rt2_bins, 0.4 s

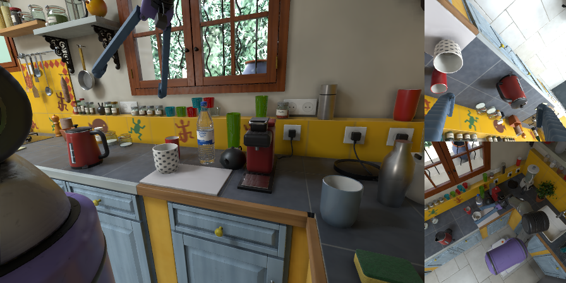R 516 162 416, 31 71 -63, -68 63 38, 190. Camera -69 -372 404, 89 35 -29, 36 -93 -5

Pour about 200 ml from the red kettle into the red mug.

0 131 131 123 122 124 132 17
